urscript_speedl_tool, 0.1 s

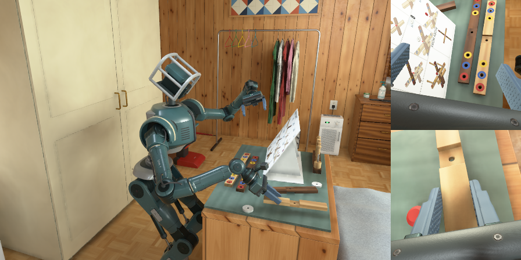R 326 640 1064, 78 58 -21, -26 -1 -97, 35. L 327 427 1640, -5 54 -84, -89 36 28, 110. Base. Camera 1544, 0 31 95, 100 1 0

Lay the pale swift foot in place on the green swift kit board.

speedl(in_tool([0.040, 0.009, 0.037, 0.57, 0.02, -0.37]), a=5) # right
rq_move(255) # right
speedl(in_tool([0.000, 0.000, 0.000, 0.00, 0.00, 0.00]), a=5) # left
rq_move(0) # left
set_base([0.000, 0.000, 0.00])
